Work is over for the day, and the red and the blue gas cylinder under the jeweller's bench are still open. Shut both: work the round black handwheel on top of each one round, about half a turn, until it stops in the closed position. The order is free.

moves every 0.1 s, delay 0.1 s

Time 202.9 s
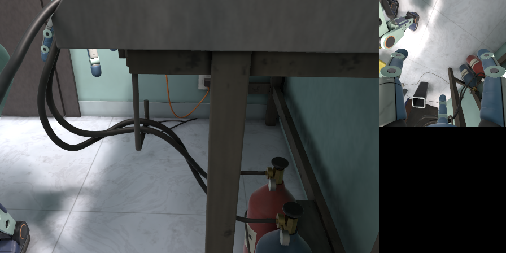C531 R446564427500600500600500496142t500418647i571541647m429541647e418419415

hold
R500502500
R500507500e500507499
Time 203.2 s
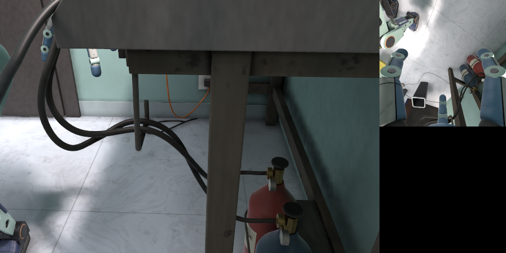C531 R446564427500600500600500496142t500418647i571541647m429541647e418420415

R500514500e499515498
R500520500e499521497
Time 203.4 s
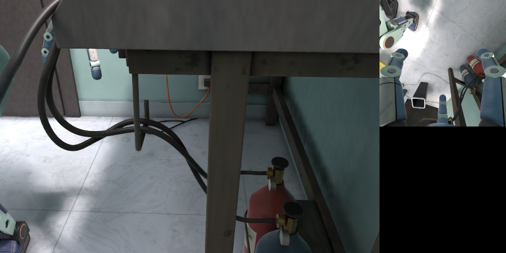C531 R446567427500600500600500496142t500418647i571541647m429541647e418423414

R500525500e501525496
R500527500e502526496
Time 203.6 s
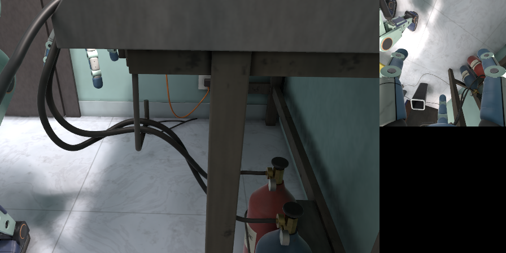C531 R446573427500600500600500496142t500418647i571541647m429541647e419428413

R500523500e500524496
R500522499e499523495
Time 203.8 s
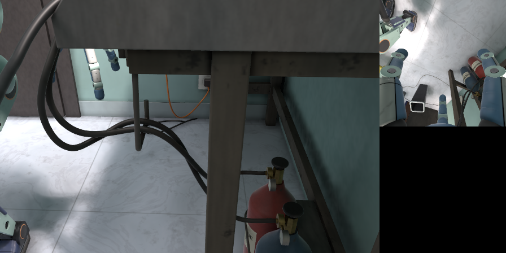C531 R446578427501600500600500496142t500418647i571541647m429541647e419434412

R500522499e499523495
R500521500e499522496
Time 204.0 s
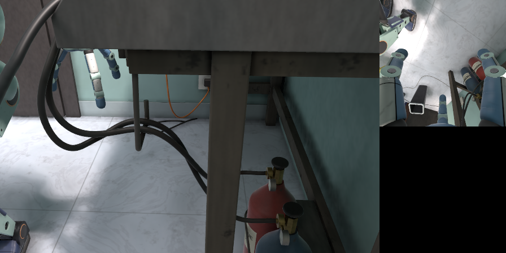C531 R446583427501600500600499496142t500418647i571541647m429541647e419439411

R500520500e499521496
R500521500e500521496
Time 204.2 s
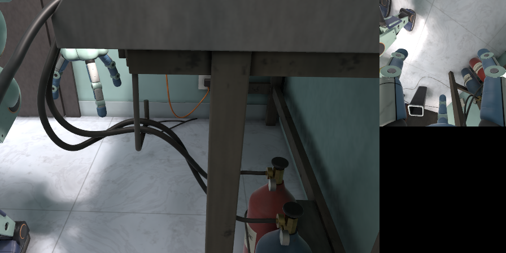C531 R446588427501600500600499496142t500418647i571541647m429541647e419444411

R500521500e500521497
R500519500e500520498
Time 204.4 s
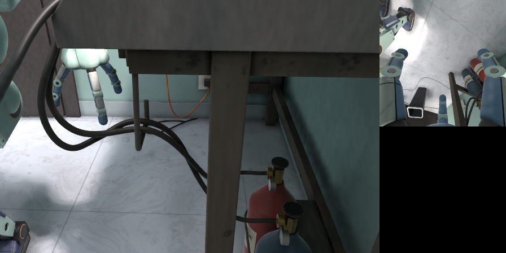C531 R446592427500600500600500496142t500418647i571541647m429541647e419449410

R500516500e500517499
R500511501e499511500
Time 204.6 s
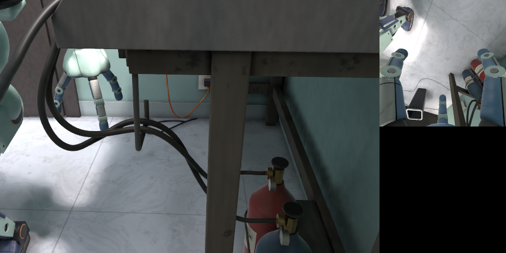C531 R446596427501600500600499496142t500418647i571541647m429541647e419452410

R500505501
hold
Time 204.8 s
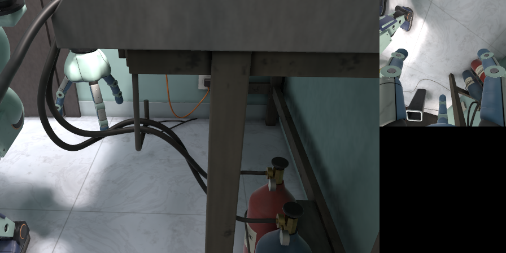C531 R446597427501600500600499496142t500418647i571541647m429541647e418454410

R500501500
hold
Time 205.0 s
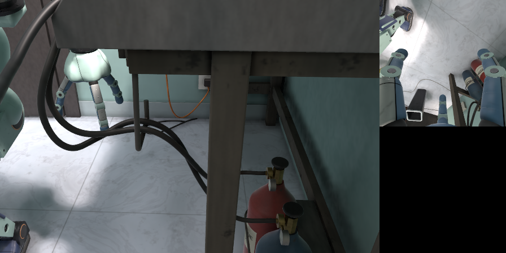C531 R446597427501600500600499496142t500418647i571541647m429541647e418454410

hold
R506504494503503497500
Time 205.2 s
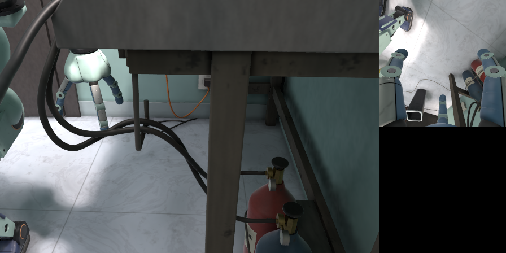C531 R446597427501600500600499496142t500418647i571541647m429541647e419454410

R513508488507505494500
R521511482510507490500
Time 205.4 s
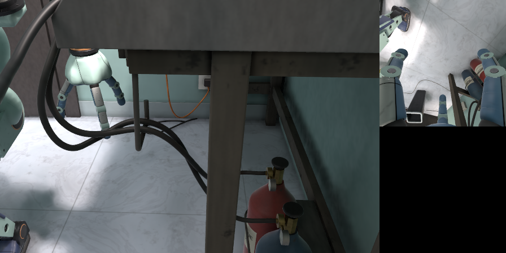C531 R449599425505600505600496492142t500418647i571541647m429541647e418455406

R530513479512508486500
R537513480513508483500
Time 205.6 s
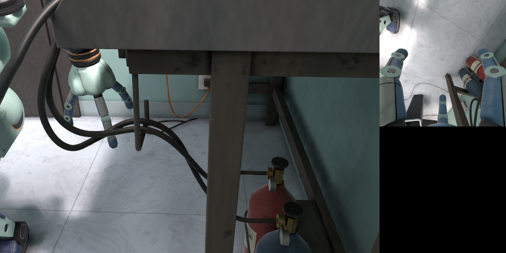C531 R455602421515598513598487485142t500418647i571541647m429541647e418459399

R543510482513506480500
R546507485511504478500
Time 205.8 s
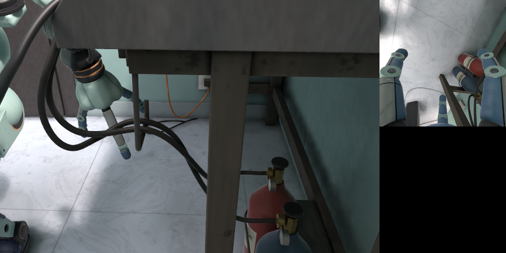C531 R464604417529593521595475479142t500418647i571541647m429541647e418464393

R548505488509502478500
R547504493508501478500
